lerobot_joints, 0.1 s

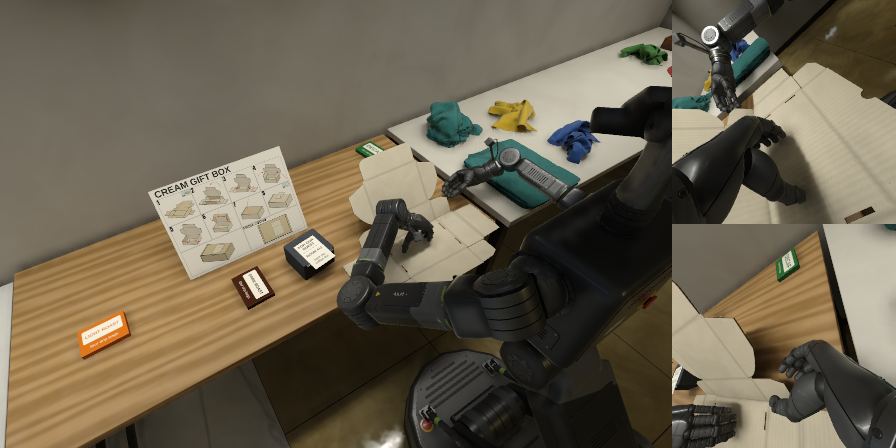R joints 27 34 -15 78 86 -66 37, 530 -211 69, -15 92 -36, 89 -3 -45, 36, tips 15 21 124, 21 72 125, 4 73 125, -13 73 121, -27 75 109. L joints 51 27 -63 90 78 -65 -43, 435 17 24, 1 -2 -100, 2 100 -1, 82, tips 15 2 125, 21 -95 126, 4 -96 125, -12 -96 122, -27 -95 107. Torso joints 295. Base. Camera -121 620 943, 61 -34 -72, -52 -85 -4
{"right_j1.pos": 27.5, "right_j2.pos": 34.5, "right_j3.pos": -14.7, "right_j4.pos": 77.5, "right_j5.pos": 85.6, "right_j6.pos": -65.7, "right_j7.pos": 36.8, "right_grip.pos": 38, "right_thumb_x.pos": 15.3, "right_thumb_y.pos": 20.9, "right_thumb_z.pos": 124.2, "right_index_x.pos": 20.9, "right_index_y.pos": 72.0, "right_index_z.pos": 125.4, "right_middle_x.pos": 3.9, "right_middle_y.pos": 72.5, "right_middle_z.pos": 125.2, "right_ring_x.pos": -12.6, "right_ring_y.pos": 72.5, "right_ring_z.pos": 121.1, "right_little_x.pos": -27.4, "right_little_y.pos": 75.1, "right_little_z.pos": 109.0, "left_j1.pos": 51.1, "left_j2.pos": 27.0, "left_j3.pos": -62.7, "left_j4.pos": 90.4, "left_j5.pos": 78.3, "left_j6.pos": -65.1, "left_j7.pos": -43.1, "left_grip.pos": 86, "left_thumb_x.pos": 15.3, "left_thumb_y.pos": 1.9, "left_thumb_z.pos": 124.9, "left_index_x.pos": 21.5, "left_index_y.pos": -95.1, "left_index_z.pos": 125.8, "left_middle_x.pos": 3.6, "left_middle_y.pos": -95.7, "left_middle_z.pos": 125.3, "left_ring_x.pos": -12.3, "left_ring_y.pos": -96.1, "left_ring_z.pos": 121.8, "left_little_x.pos": -27.1, "left_little_y.pos": -94.5, "left_little_z.pos": 107.2, "t1.pos": 295.3, "forward.pos": 0.0, "left.pos": 0.0, "turn_left.pos": 0.0}

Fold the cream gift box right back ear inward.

{"right_j1.pos": 29.5, "right_j2.pos": 36.2, "right_j3.pos": -20.0, "right_j4.pos": 79.1, "right_j5.pos": 78.7, "right_j6.pos": -67.4, "right_j7.pos": 34.4, "right_grip.pos": 38, "right_thumb_x.pos": 15.5, "right_thumb_y.pos": 20.8, "right_thumb_z.pos": 124.2, "right_index_x.pos": 20.9, "right_index_y.pos": 72.0, "right_index_z.pos": 125.4, "right_middle_x.pos": 3.9, "right_middle_y.pos": 72.5, "right_middle_z.pos": 125.1, "right_ring_x.pos": -12.6, "right_ring_y.pos": 72.3, "right_ring_z.pos": 121.0, "right_little_x.pos": -27.8, "right_little_y.pos": 74.5, "right_little_z.pos": 108.9, "left_j1.pos": 50.1, "left_j2.pos": 26.2, "left_j3.pos": -63.0, "left_j4.pos": 87.8, "left_j5.pos": 78.4, "left_j6.pos": -64.3, "left_j7.pos": -45.2, "left_grip.pos": 86, "left_thumb_x.pos": 15.4, "left_thumb_y.pos": 1.8, "left_thumb_z.pos": 124.9, "left_index_x.pos": 21.5, "left_index_y.pos": -95.3, "left_index_z.pos": 125.8, "left_middle_x.pos": 3.6, "left_middle_y.pos": -95.9, "left_middle_z.pos": 125.3, "left_ring_x.pos": -12.3, "left_ring_y.pos": -96.3, "left_ring_z.pos": 121.7, "left_little_x.pos": -28.2, "left_little_y.pos": -97.3, "left_little_z.pos": 106.1, "t1.pos": 295.2, "forward.pos": 0.0, "left.pos": 0.1, "turn_left.pos": 0.0}
